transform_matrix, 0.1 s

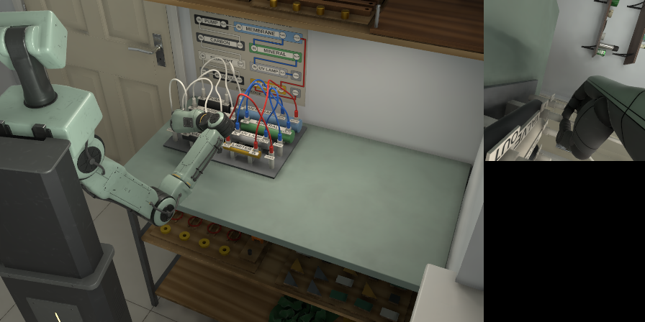R 705 -49 115, 86 28 -43, -28 96 5, 0, tips 22 47 128, 25 62 130, 8 55 75, -14 52 67. Base. Camera -783 -624 1249, 74 18 -65, 21 -98 -4
matrix: -0.423 -0.284 0.860 0.705 -0.076 0.957 0.279 -0.049 -0.903 0.053 -0.427 0.115; gripper: 0.000; thumb: 0.022 0.047 0.128; index: 0.025 0.062 0.130; middle: 0.008 0.055 0.075; ring: -0.014 0.052 0.067
base: 0.000 0.000 0.000

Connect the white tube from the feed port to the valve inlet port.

matrix: -0.437 -0.284 0.853 0.704 -0.070 0.957 0.282 -0.050 -0.897 0.063 -0.438 0.102; gripper: 0.001; thumb: 0.026 0.069 0.114; index: 0.030 0.041 0.114
